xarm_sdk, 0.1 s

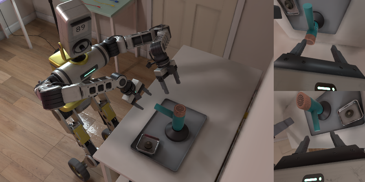R 419 74 1033, 33 47 -82, 9 -88 -47, 70. L 482 210 1065, 49 -2 -87, 1 100 -2, 84. Base. Camera 971 -577 2007, -47 50 -73, 75 66 -3
right.set_servo_cartesian([418.9, 73.5, 1033.3, -150.2, -19.2, -4.9])
right.set_gripper_position(542)
left.set_servo_cartesian([481.8, 210.5, 1065.4, -178.7, 29.6, 179.8])
left.set_gripper_position(650)
base.move(0.0, 0.0, 0.0)

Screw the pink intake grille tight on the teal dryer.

finish()
